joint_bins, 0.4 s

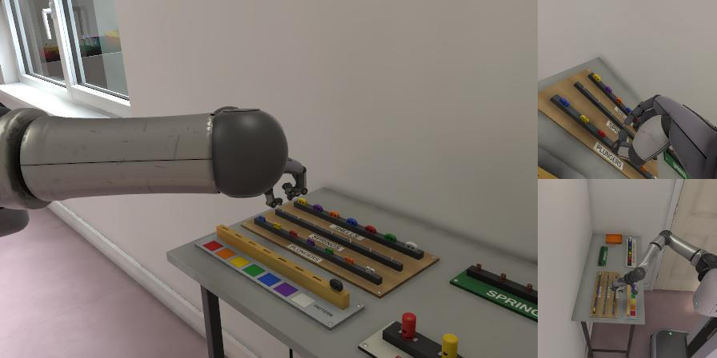R joints 93 48 76 114 44 67 -98, 534 -87 867, 10 0 -100, 99 -3 10, 6, tips 14 25 90, 15 49 91, 5 37 62, -8 34 54. Torso joints 717. Base. Camera 8 -771 1265, 54 75 -38, 80 -60 -5

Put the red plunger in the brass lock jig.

118 124 121 119 115 118 134 11 128 129 128 128 128 128 128 128 128 128 128 129 128 128 128 128
